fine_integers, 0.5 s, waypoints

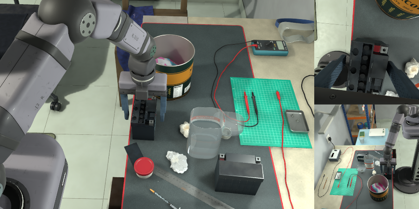R 296 429 50, 1 1 -100, 100 -4 0, 98. Camera 350 -244 861, -2 66 -75, 100 3 1
29608,42898,4986,-22585,-21751,-202,9800

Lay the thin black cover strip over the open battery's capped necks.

29733,39722,12235,-21458,-22845,-67,9500
